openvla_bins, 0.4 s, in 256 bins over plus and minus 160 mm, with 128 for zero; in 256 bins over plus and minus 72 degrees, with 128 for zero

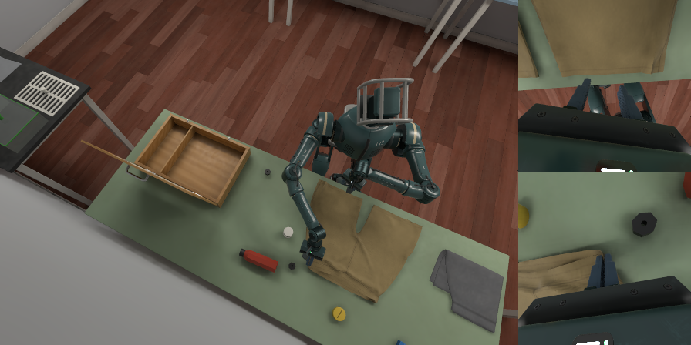R 247 448 1339, -7 82 57, -91 -30 30, 3. L 468 71 1422, 1 39 92, -72 -63 28, 49. Base. Camera 2235, -1 -40 -91

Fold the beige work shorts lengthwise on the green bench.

125 127 128 128 130 132 4 128 128 128 128 128 128 115 121 104 133
